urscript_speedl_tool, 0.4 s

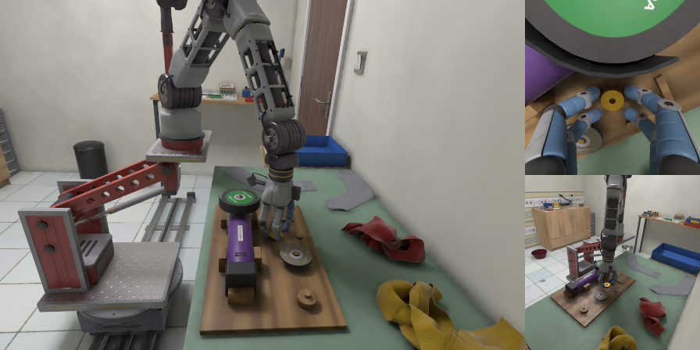R 64 430 618, 1 100 -1, 44 1 90, 33, tips 18 -25 147, 18 25 146, -18 25 146, -18 -25 147. Camera 469, 3 41 91, 100 -6 0

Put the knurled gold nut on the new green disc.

speedl(in_tool([0.000, 0.000, 0.018, 0.00, 0.00, 0.00]), a=5)
rq_move(232)
set_thumb([0.000, 0.022, -0.001])
set_index([0.000, -0.023, -0.001])
set_middle([0.000, -0.023, -0.001])
set_ring([0.000, 0.024, 0.000])
